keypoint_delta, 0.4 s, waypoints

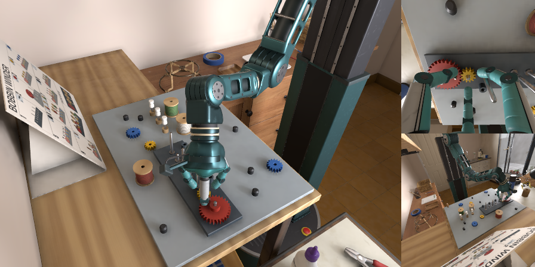R 17 561 436, 2 100 1, 1 -1 100, 44, tips 0 -32 152, 26 15 152, -26 15 152. Base. Camera 1537, 1 66 75, 100 -1 0

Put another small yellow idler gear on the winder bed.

R500450500500500496501500505t500502500i500500500m500500500 B500500500
